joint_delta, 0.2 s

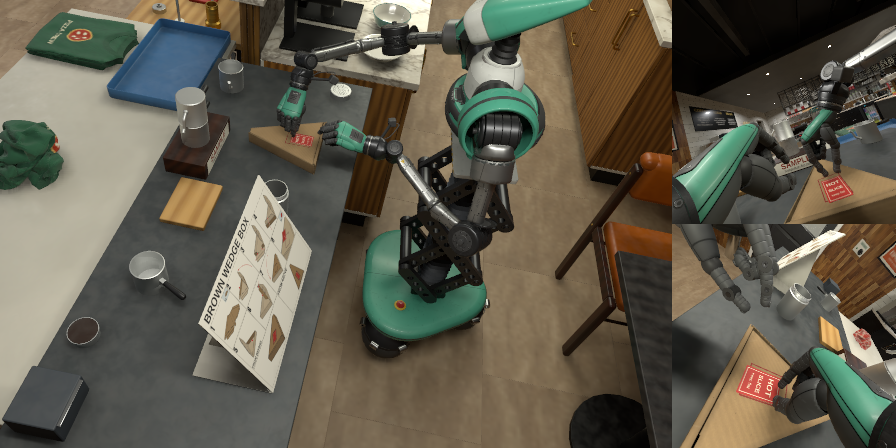R joints 68 24 -68 68 88 -64 -42, 561 -24 946, -1 -1 -100, 23 97 -1, 3, tips 14 33 125, 16 60 126, 6 44 74, -10 40 66, -21 39 59. L joints -3 29 -36 128 -49 -39 79, 461 52 1012, 75 -30 -59, -64 -9 -76, 7, tips 15 -31 125, 16 -61 126, 6 -44 74, -10 -40 66, -21 -39 60. Torso joints 330. Base. Camera 406 1292 2096, -1 -64 -77, -99 -11 10

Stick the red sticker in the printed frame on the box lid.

R484527496558488509532499t501501500i500499499m500500499r500499500l499500500 L482591562569586490500499t500499500i500500500m500500500r500500500l500500500 T501 B500500500
